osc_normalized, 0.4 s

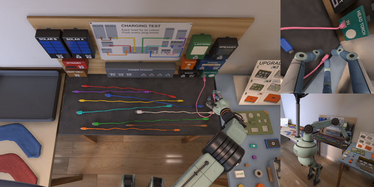R 603 -360 801, 79 17 -59, 46 -80 38, 26, tips 0 -21 147, 18 11 146, -18 11 146. Base. Camera 172 38 1877, 35 3 -94, 9 -100 1

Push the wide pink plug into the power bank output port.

[0.030, -0.046, -0.009, 0.202, 0.162, -0.013, 0.63, 0.000, 0.000, 0.000, 0.000, 0.000, 0.000, 0.000, 0.000, 0.000, 0.000, 0.000, 0.000]
